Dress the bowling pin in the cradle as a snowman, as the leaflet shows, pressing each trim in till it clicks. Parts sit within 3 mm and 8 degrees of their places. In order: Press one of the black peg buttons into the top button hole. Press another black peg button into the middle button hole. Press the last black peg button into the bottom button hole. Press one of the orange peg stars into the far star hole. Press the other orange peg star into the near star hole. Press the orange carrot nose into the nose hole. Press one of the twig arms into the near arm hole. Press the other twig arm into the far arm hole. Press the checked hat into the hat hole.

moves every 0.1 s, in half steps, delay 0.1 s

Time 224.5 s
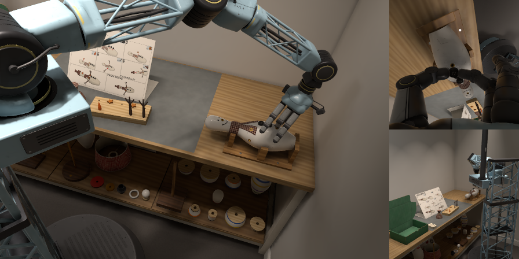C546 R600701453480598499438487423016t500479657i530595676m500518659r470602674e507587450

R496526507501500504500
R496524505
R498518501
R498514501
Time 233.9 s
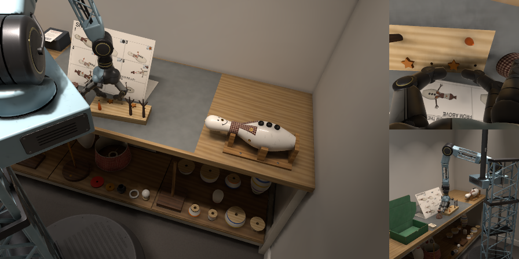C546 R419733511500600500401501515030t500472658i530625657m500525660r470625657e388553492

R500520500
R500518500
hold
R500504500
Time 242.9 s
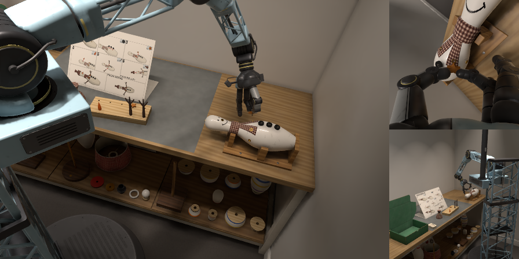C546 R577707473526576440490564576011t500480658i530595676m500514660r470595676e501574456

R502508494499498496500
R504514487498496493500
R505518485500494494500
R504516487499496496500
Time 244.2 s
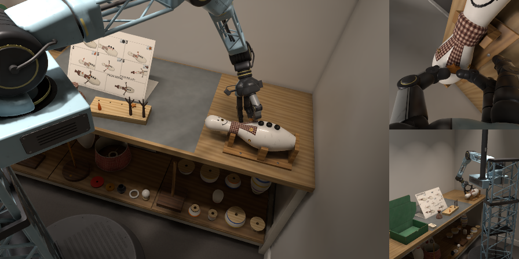C546 R578712469531574440491565575011t500480658i530595676m500514660r470595676e500576456

Rt500501500m500499500
Rt500499500m500501500
hold
R500500500t500498500m500501500
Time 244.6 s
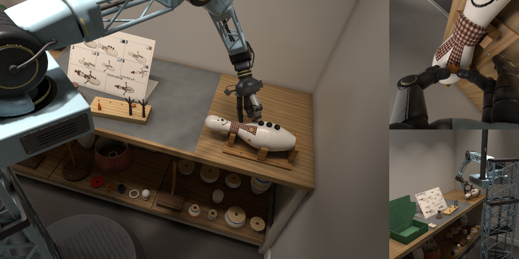C546 R578712469531574440491565575012t500480658i530595676m500515661r470595676e500576456

Rt500498500m500501500
Rt500494500m500505500
Rt500496500
Rt500498500i500512494m500505500r500512494
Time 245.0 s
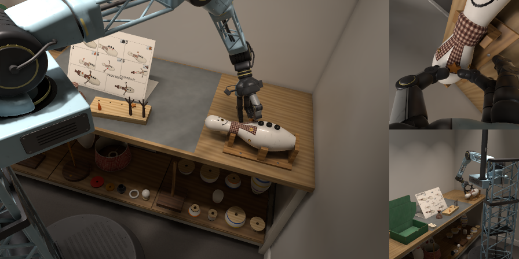C546 R578712469531574440491565575018t500477658i530595676m500518661r470595676e500576456

Ri500517491r500517491
Rt500501500i500517490r500521488
Ri500516489m500500499r500518488
Ri500514490r500513490
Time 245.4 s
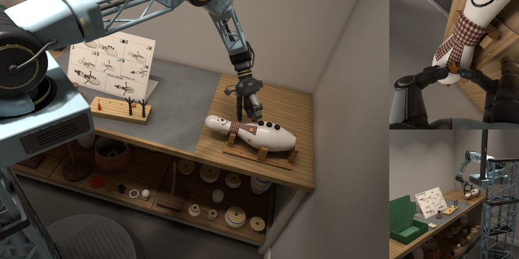C546 R578712469531574440491565575023t500476658i530611668m500522661r470614666e500576456

Ri500511491
R499496502
R498492506i500503497r500504496
R495488509t500504500i500502498m500497500r500504497
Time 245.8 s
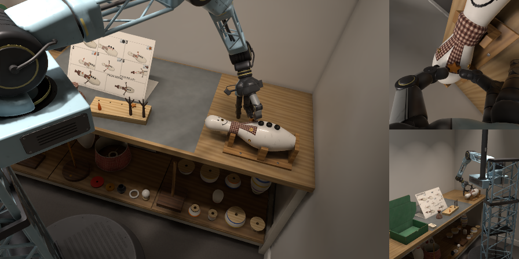C546 R578712469531574440491565575022t500476658i530623659m500521660r470621660e500575456

R493486508502500501500t500505500m500495500
R490488505504500501500t500505500
R487492500506500500500t500504500m500495500
R490498499506500500500t500503500m500495500
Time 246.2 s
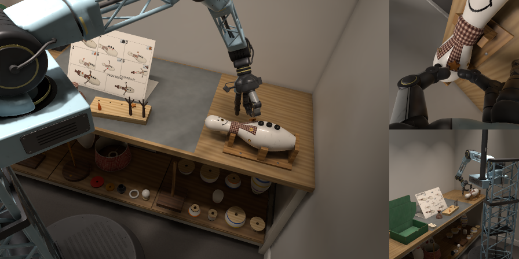C546 R576710471531575442490564577013t500481658i530624657m500517660r470624657e499572457

R495502496504500501500t500503500m500495500
R502506494t500504500m500495500
R502508492t500504499m500495500
R502510492t500504499m500495500
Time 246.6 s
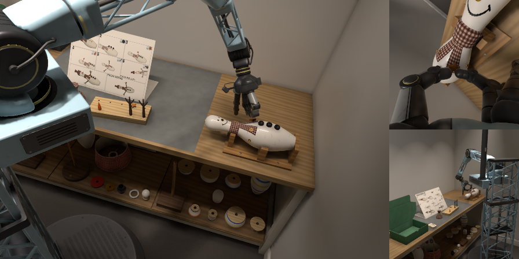C546 R576710470531577443490562578004t500484658i530625657m500511660r470625657e500570456

R503512490t500504499
R504514489t500504500
R504516487t500499500m500500501
R504518487t500501500i500498502m500497499r500498502
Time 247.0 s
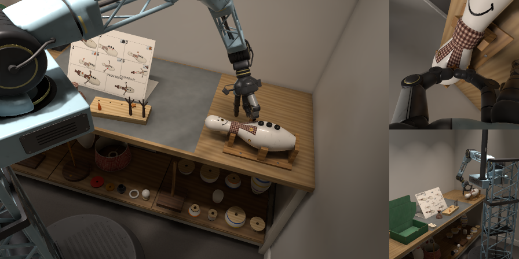C546 R576712469531577444490562578000t500487657i530625657m500508659r470625657e500571456

Rt500503499i500495505m500493497r500493506
Rt500505498i500493506m500492496
Ri500492506r500492506
Ri500492506r500492506
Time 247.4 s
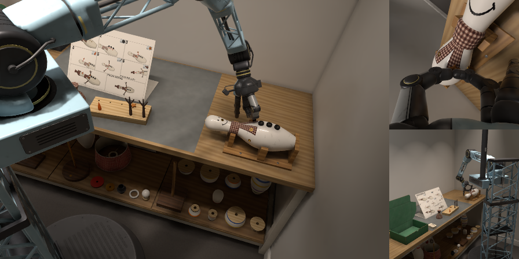C546 R576712468531577444490562578000t500487656i530621660m500506658r470620661e500571455

R501506496i500492506r500492506
R498492506t500504500i500492505r500492505
R488478519504502499500t500502500i500496503m500496498r500496502
R474466536512506495500t500495501i500505496m500505500r500505496
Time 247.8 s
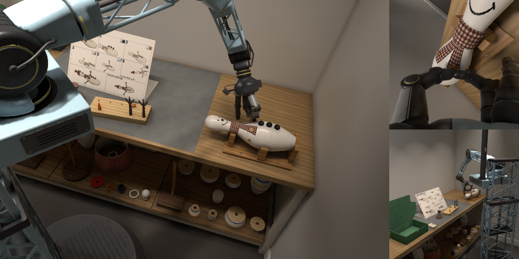C546 R576711469530577443490562578000t500487656i530609669m500506658r470609669e500571455

R461466545526510489500t500488502i500513490m500516502r500513491e484430497
R450474545540516485500t500485503i500514489m500519502r500515489
R443480541548520486500
R437486541552520487500t500493501
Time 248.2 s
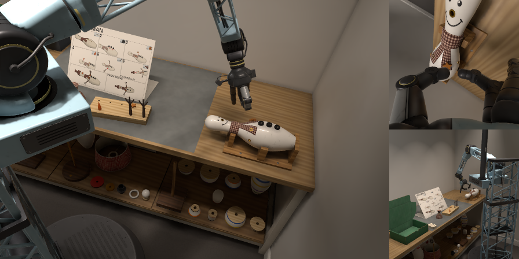C546 R568705478533585458502543590021t500477658i530622659m500521660r470622660e497558455

R433490542552520489500
R426494542553522491500t500499499
R426496538550524494500
R426498536546522500500
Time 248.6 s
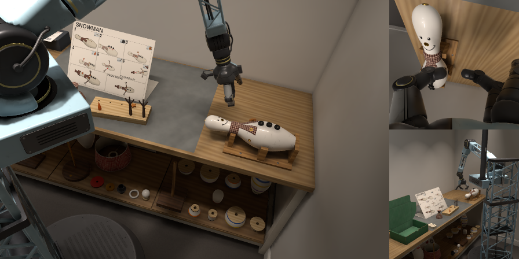C546 R553704488537592487520506598030t500472658i530624657m500525660r470624657e487541457

R427502534541522502500
R426506530539522504500
R424506529536522505500
R417506531536526507500
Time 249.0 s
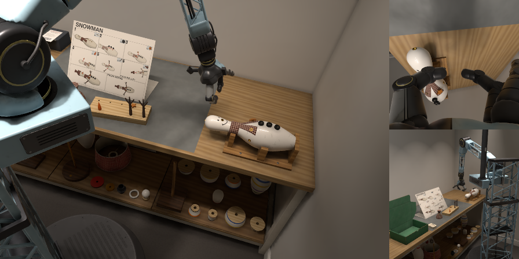C546 R538704495535593509535478591030t500472658i530624657m500526660r470624657e469535468

R409508531534530511500e433500536
R398512532533532514500e451498523
R395514528528534517500e464498514
R392518525523536522500e474494509
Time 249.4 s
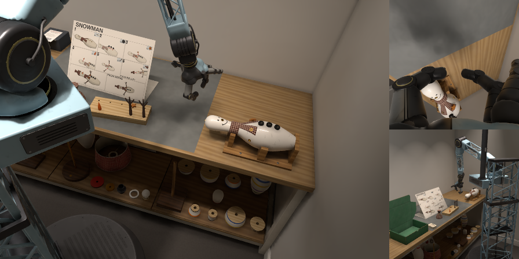C546 R518706502531592524557461573030t500472658i530624657m500526660r470624657e454535476

R392520523518536524500e487494502
R392522519511538524500e492494500
R392524517505538525500e494496500
R391524513500540527500e496498501
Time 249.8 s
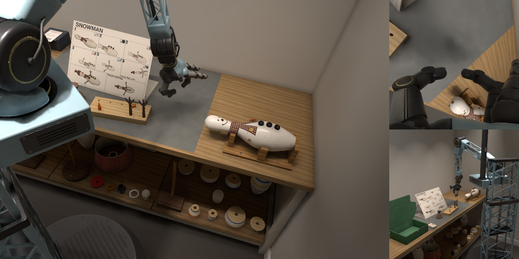C546 R495710507524593527580465549030t500472658i530624657m500526660r470624657e449534478

R392526511494542527500e497502503
R393530507490544526500
R394534503485546527500
R396536497482548526500
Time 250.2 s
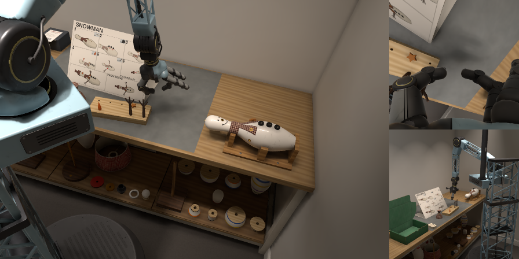C546 R472717509513598517596483521030t500472658i530624657m500526660r470624657e446535480

R403538495480548523500
R414540493482540518500
R435538493488528513500
R456530493493516508500
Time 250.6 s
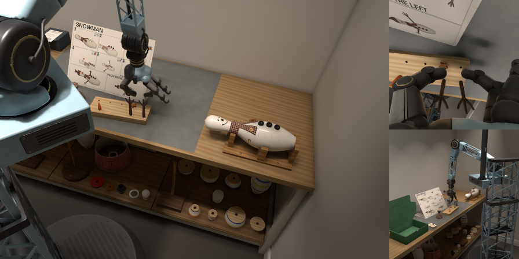C546 R453725507502600502600498490030t500472658i530624657m500526660r470624657e442541484

R476522495
R489514496500502500500
R494510498
hold
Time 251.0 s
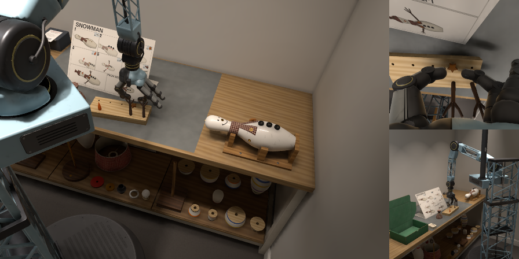C546 R448729506500600500599500485030t500472658i530624657m500526660r470624657e441546486

R501502498
hold
hold
hold
hold
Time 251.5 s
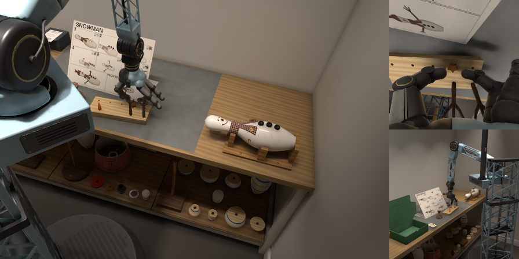C546 R447730506500600500599500485030t500472658i530624657m500526660r470624657e440547487

R500512500
R499524502
R498528501
R498524499
R500522500
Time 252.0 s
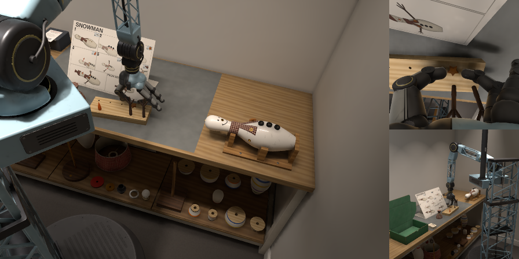C546 R447734506500600500599500485030t500472658i530624657m500526660r470624657e440550488

R502520501
hold
hold
Rt500504500m500497500
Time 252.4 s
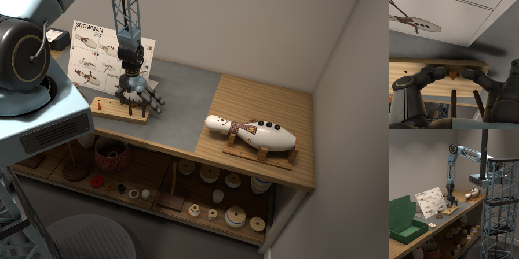C546 R447737507500600500599500485030t500472657i530624657m500525659r470624657e441554489

Rt500505500m500496500
hold
Rt500504501m500496501
R501502498m500496501
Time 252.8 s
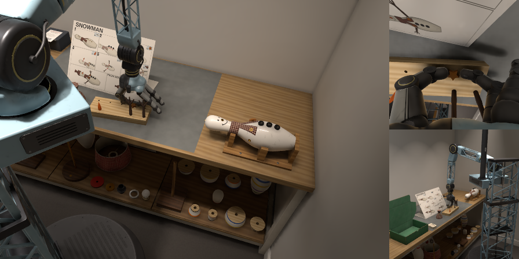C546 R447737507500600500599500485023t500476657i530624657m500522659r470624657e441554489

Rt500503501m500496501
Rt500503500m500495500
Rt500504500m500495500
Rt500504500m500495500
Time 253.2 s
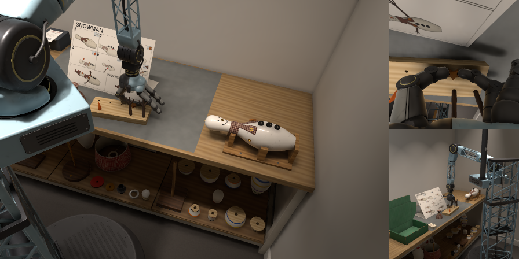C546 R447737507500600500599500485017t500478658i530624657m500518660r470624657e441553489

Rt500504500m500495500
Rt500500499m500499499
Rt500501498i500497502m500496497r500497502
Rt500503497i500493506m500493496r500493506
Rt500505498i500492506r500493506
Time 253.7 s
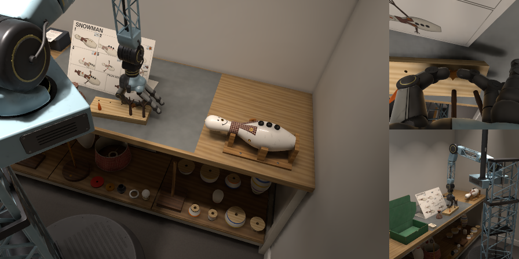C546 R447737506500600500599500485013t500479657i530623658m500515659r470623659e441554489

R500498500i500492506m500493497r500492506
R500492500i500492506m500493497r500492506
R500486500t500505498i500492505m500492497r500492506
R501484498i500492505r500492505
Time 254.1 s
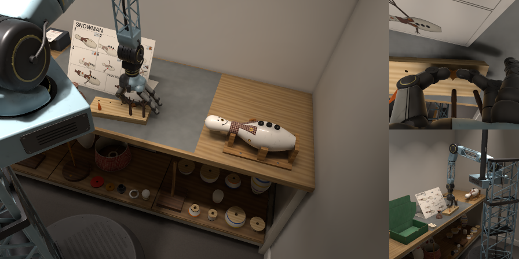C546 R447736507500600500599500485011t500480657i530613666m500515659r470613666e441553489

R501482498t500505498i500492505r500492505
R500480500i500492505r500492505
R500476500i500493504m500492496r500492505
R500476500i500492504r500493504
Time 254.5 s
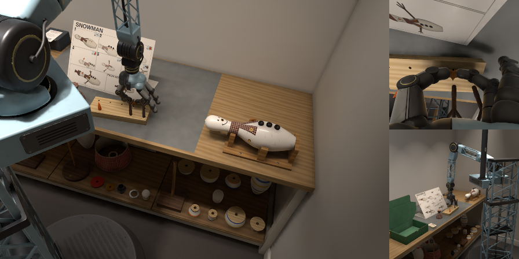C546 R447732506500600500599500485011t500480657i530604672m500514660r470604672e440550488

R500480500i500492504r500496502
hold
Rr500498500
hold
